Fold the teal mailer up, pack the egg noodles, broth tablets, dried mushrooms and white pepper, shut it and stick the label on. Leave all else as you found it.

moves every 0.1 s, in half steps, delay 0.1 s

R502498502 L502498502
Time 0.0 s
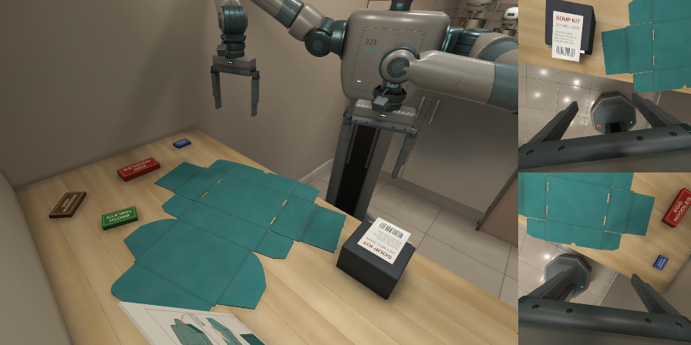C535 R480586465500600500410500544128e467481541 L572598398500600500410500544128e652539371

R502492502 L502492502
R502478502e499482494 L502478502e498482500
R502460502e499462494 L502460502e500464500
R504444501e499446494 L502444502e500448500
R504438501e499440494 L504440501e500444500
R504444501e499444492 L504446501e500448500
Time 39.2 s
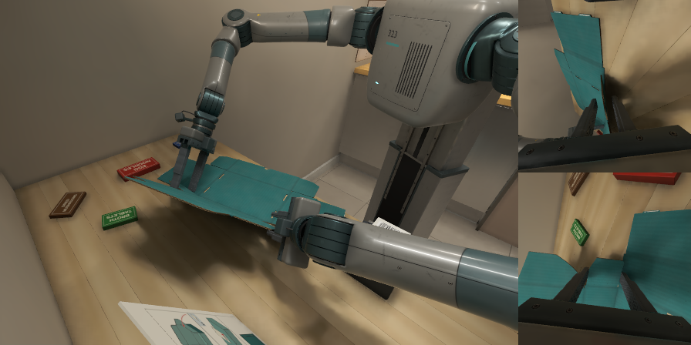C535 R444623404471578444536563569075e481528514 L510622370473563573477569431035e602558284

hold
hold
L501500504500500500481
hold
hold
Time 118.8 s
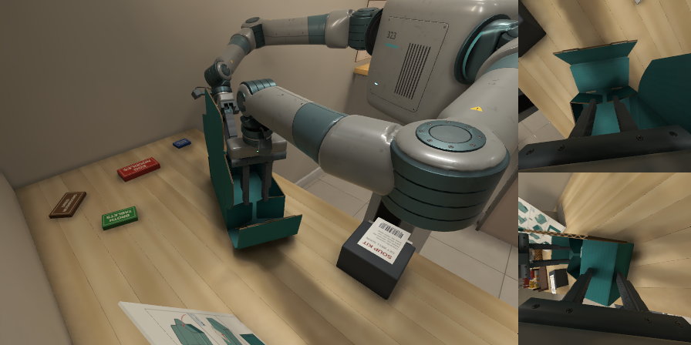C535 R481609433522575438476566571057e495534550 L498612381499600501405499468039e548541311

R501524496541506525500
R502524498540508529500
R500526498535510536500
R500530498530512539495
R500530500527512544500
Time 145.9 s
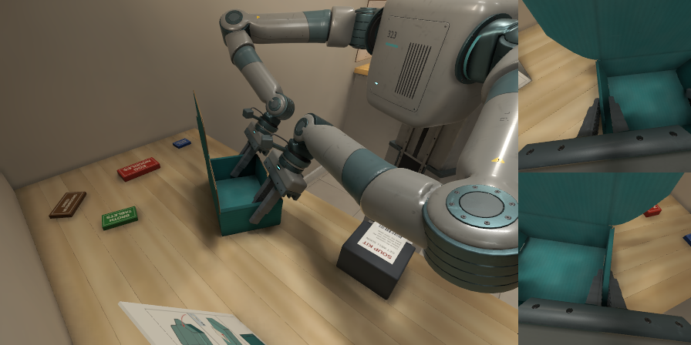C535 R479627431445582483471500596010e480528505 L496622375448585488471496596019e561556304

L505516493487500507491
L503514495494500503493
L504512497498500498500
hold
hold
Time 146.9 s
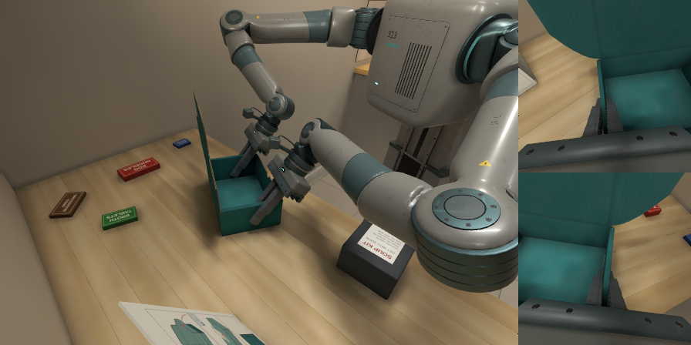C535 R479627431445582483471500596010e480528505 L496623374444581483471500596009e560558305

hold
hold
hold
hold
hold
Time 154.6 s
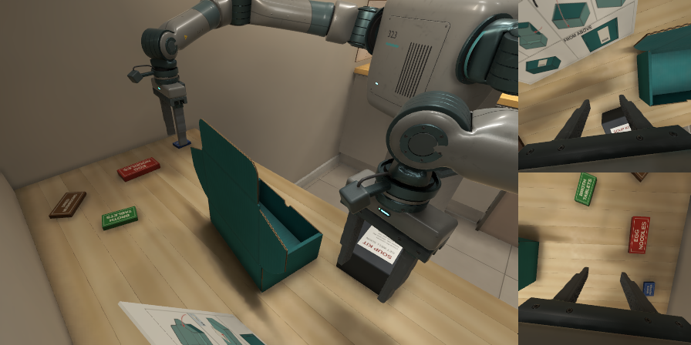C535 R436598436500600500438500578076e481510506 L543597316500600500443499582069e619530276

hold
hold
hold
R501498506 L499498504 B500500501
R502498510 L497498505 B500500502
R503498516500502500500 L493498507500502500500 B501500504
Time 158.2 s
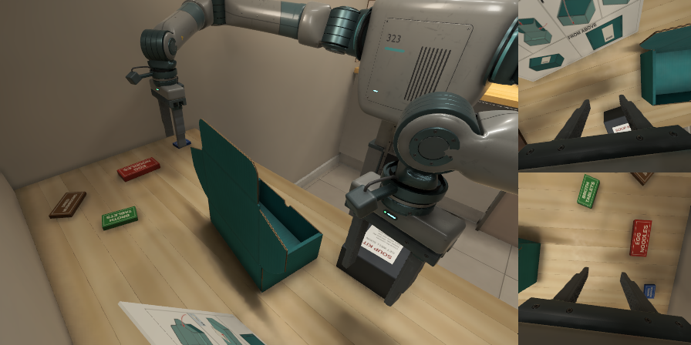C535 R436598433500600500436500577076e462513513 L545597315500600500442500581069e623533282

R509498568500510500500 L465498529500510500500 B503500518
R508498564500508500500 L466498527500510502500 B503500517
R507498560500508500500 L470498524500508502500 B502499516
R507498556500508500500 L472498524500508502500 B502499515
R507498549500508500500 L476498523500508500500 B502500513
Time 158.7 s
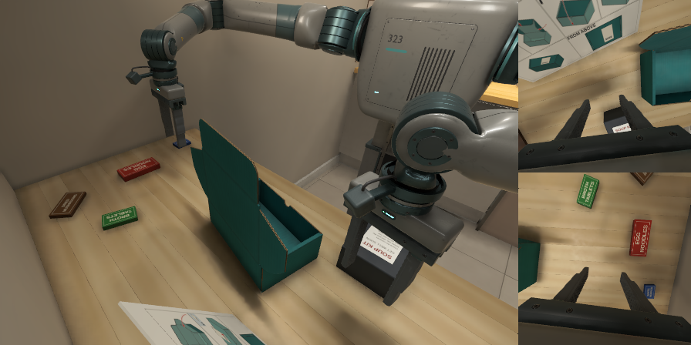C535 R435598434500600500436500577076e461516515 L545597315500600500442500581069e623533283

R506496544 L477498521 B502500511
R505496536502506500500 L483500516500506500500 B501500509
R506496531 L486498513 B501500508
R505498526500504500500 L488498512500504500500 B501500507
R504498522500504500500 L492498510 B501500505
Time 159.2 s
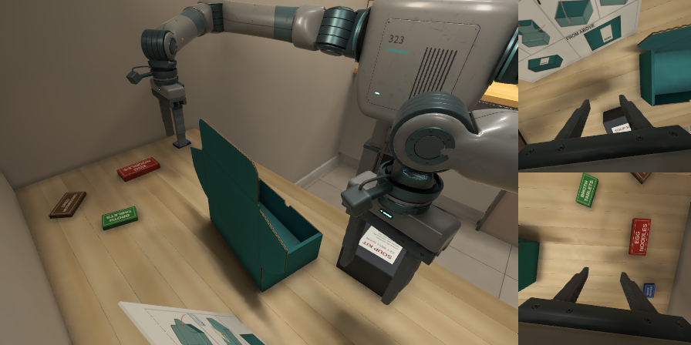C535 R436598435500600500437500577076e461518515 L544597316501600500442500582069e623533284

L495498507500502500500 B501500503
R504498509
R504498499 L504498499 B500500500
hold
hold
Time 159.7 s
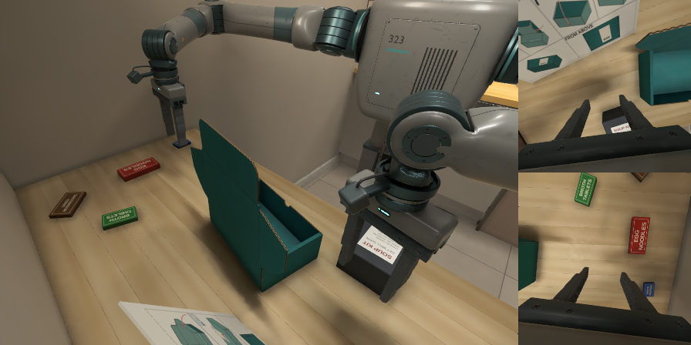C535 R436598435500600500437500578076e461519516 L544597316501600500443500582069e623533284

R502496500
hold
hold
hold
hold
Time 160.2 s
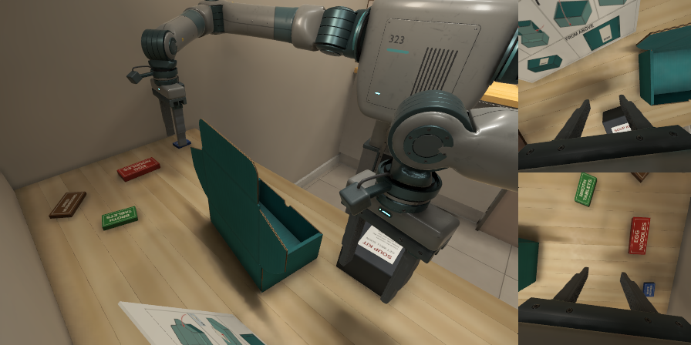C535 R436598435500600500437500578076e461519516 L544597316501600500443500582069e623533284

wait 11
R504496497 L504498499
R503496495500498500500 L506498499 B500500499
R504496491 L507498497 B500500498
R502496491 L509498496500498500500 B500500497
R503498493 B500500501
hold
B500500499
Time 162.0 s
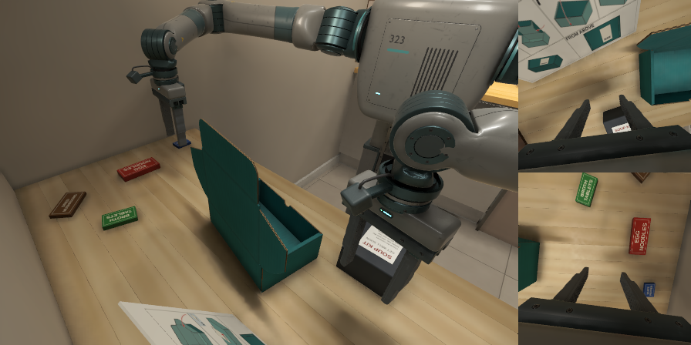C535 R436598434500600500437500577076e461518515 L545597316501600500442500582069e624533284

hold
hold
R458506506492496510503
R414514508483494519506
R378522513477492527500
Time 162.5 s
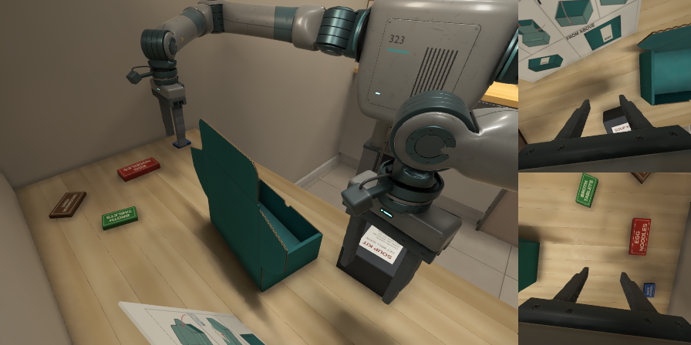C535 R433598435498600498436500577082e462519517 L545597316501600500442500582069e623533284

R365524516473492532503
R359524517472490534500
R361526516472490534500
R383544514477492529500
R412560511482494522500
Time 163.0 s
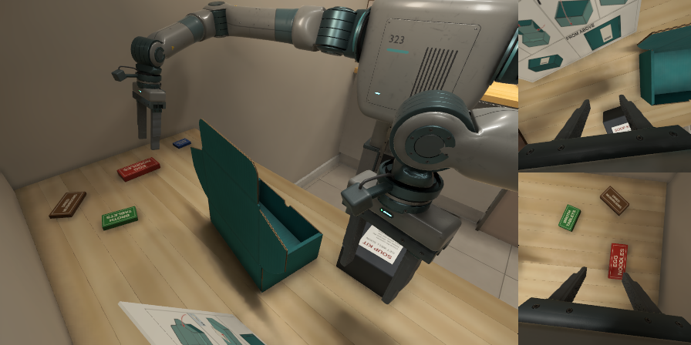C535 R407604437480596480432501573085e465523522 L544597316501600500442500582069e623533284

R449554508488498514500
hold
hold
hold
hold
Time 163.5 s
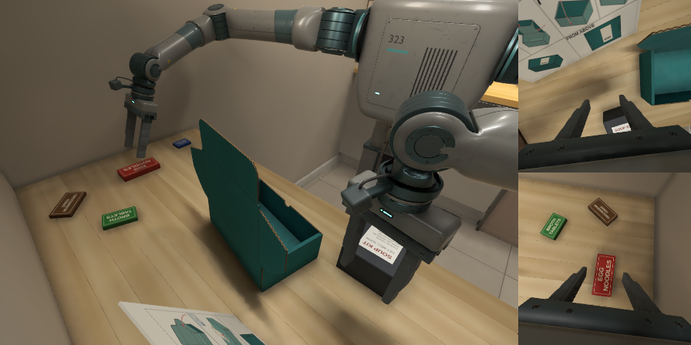C535 R398612438473593474431500572085e465524522 L545597316501600500442500582069e623533284

hold
hold
hold
R504496497
hold
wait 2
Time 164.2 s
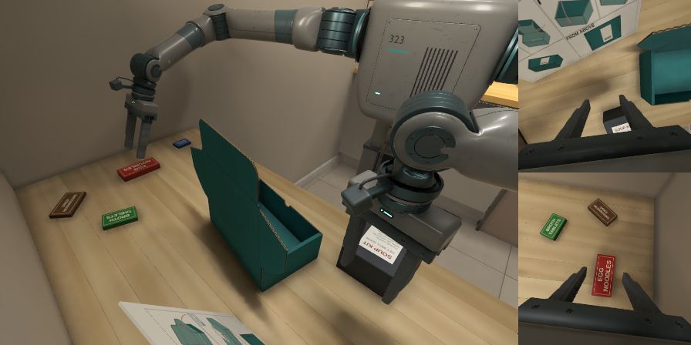C535 R398612438473593474431500572085e465524522 L544597316501600500442500582069e623533284

hold
R504530501
R505562503500498500493
R505584503e481504473
R502582502500500502494
R502564502500500502500
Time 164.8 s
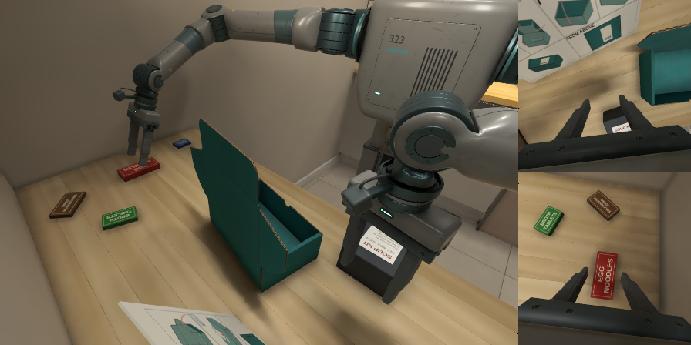C535 R398623438473593474430500572072e463525519 L544597316501600500442500582069e623533284

R504548501
R504528501
hold
hold
R502498502500500500460
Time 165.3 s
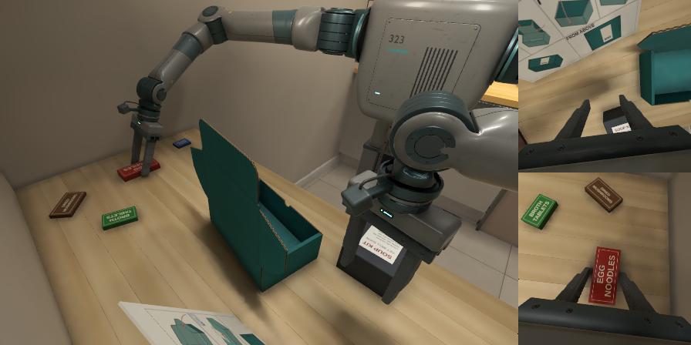C535 R398629439473593474430500572072e461526516 L544597316501600500442500582069e623533284

R502498500500500500460
R504498499500500500460
R504498499500500500490
R504494499500500500490
R504478499500500500490
R502458500
R502426500
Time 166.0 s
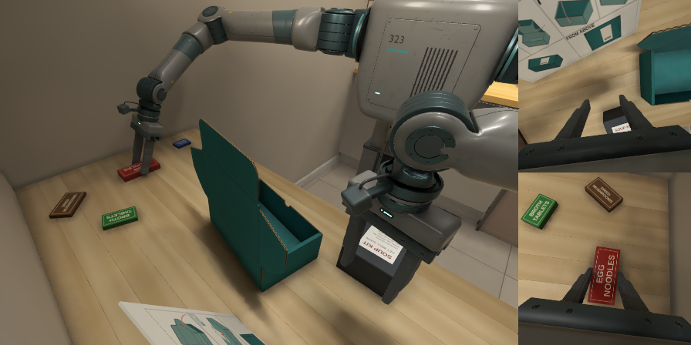C535 R398628438473593474430500572057e462526517 L544597316501600500442500582069e623533284

R502406502
R502420502
R504448501
hold
hold
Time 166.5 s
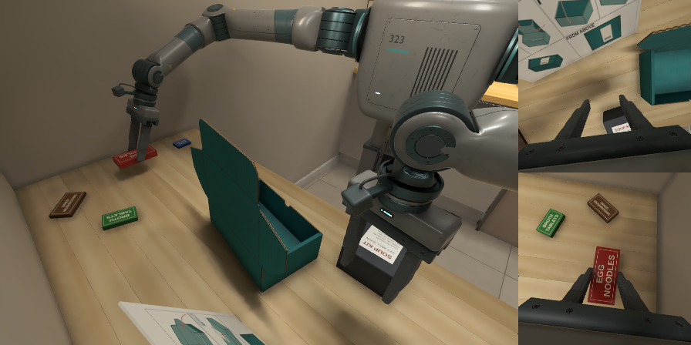C535 R398615439473593474430500572057e464524521 L545597316501600500442500582069e623533284

hold
R502496500
R504490499
R510458498
R522424496
R557418487503502495500
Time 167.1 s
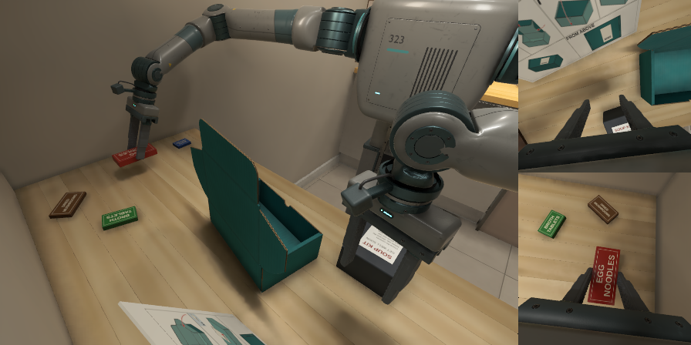C535 R398612438473593474430500572057e465524523 L544597316501600500442500582069e623533284

R594436482507504493500
R625458474510506488500
R641472471512506488500
R649478470512506486500
R651482469512506486500
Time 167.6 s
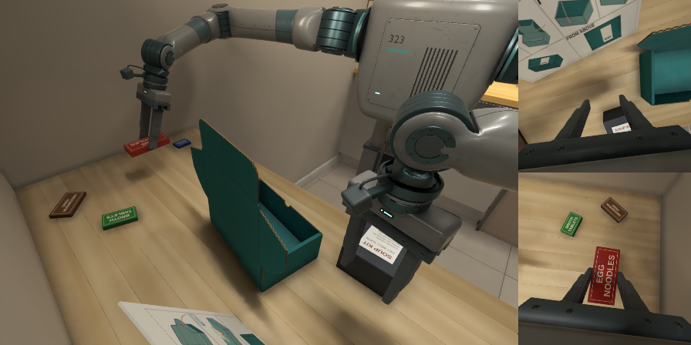C535 R417602434477595480433500574057e467524525 L545597316501600500442500582069e623533284

R653484469512506486500e483484473 Le496502499
R655484469512506486500
R654482467512506486500
R654482463513506485500
R646486454512506486500
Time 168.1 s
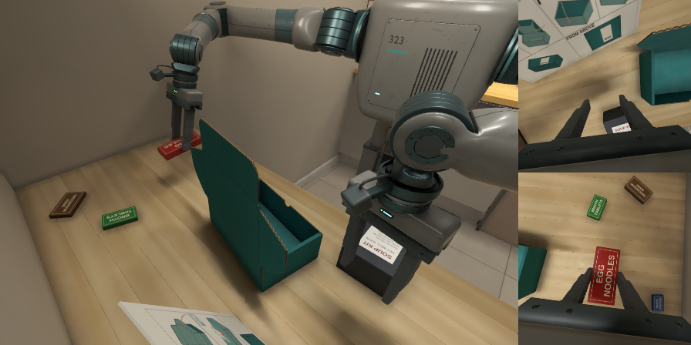C535 R446599428485598487436500577057e463521519 L544597316501600500442500582069e623533284

R638488443512506486500
R627490427508506488500
R618492412505506493500e450458357
R607494398501506496500e456454342
R601496389502506498500
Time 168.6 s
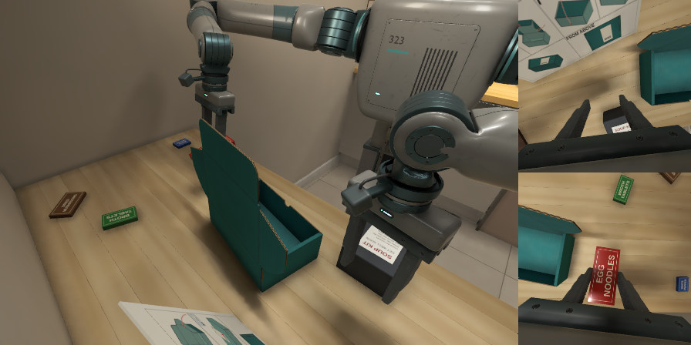C535 R471597415491599494439499579057e454513496 L544597316501600500442501582069e623533284

R594498382500506498500
R593496378500506498500
R591498377500506498500
R585502380498506500500e505488324
R560530397493504507500e510504351
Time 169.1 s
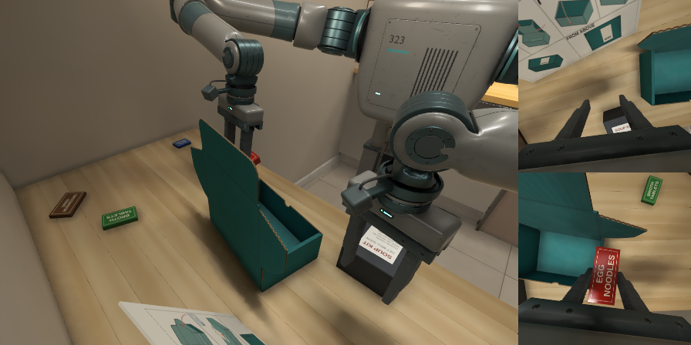C535 R488597392492600496443499582057e450508461 L545597316501600500442500582069e623533284

R529562419487502515500e510530390
R504600448485500517500e505562428
R490620469485500517500e501578451
R490624488
R493614495
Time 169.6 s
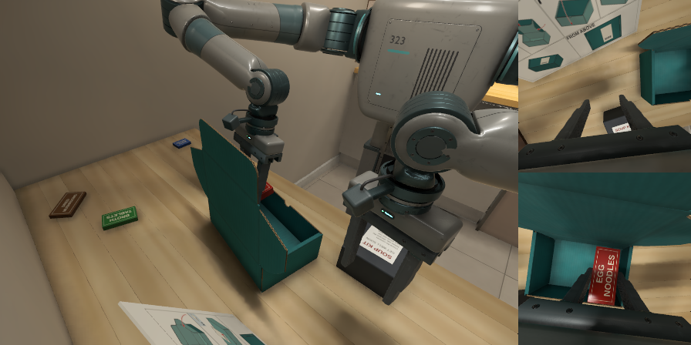C535 R492612378483598489444499583057e451517444 L545597316501600500442500582069e623532284

R498594502
R500570502
R501542504
R500522502500500500511
R501510504
